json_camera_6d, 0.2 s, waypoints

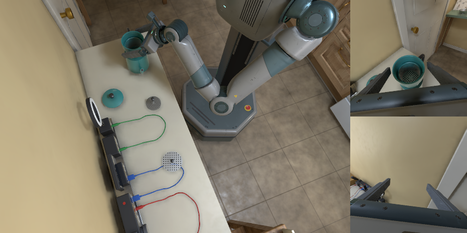R -304 -512 710, -63 77 2, -75 -62 24, 128. L -186 -320 1070, -73 -5 68, 36 -87 33, 128. Base. Camera 1917, 1 -35 -94
{"right": {"position": [-0.304, -0.512, 0.710], "rotation": [-0.193, -0.137, -0.972, -0.749, -0.619, 0.236], "gripper": 0.128}, "left": {"position": [-0.186, -0.320, 1.070], "rotation": [-0.575, -0.491, -0.655, 0.364, -0.870, 0.332], "gripper": 0.128}, "base": [0.000, 0.000, 0.000]}

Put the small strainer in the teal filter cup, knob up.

{"right": {"position": [-0.304, -0.512, 0.710], "rotation": [-0.192, -0.137, -0.972, -0.749, -0.619, 0.235], "gripper": 0.128}, "left": {"position": [-0.183, -0.320, 1.066], "rotation": [-0.575, -0.490, -0.656, 0.364, -0.871, 0.331], "gripper": 0.128}, "base": [0.000, 0.000, 0.000]}
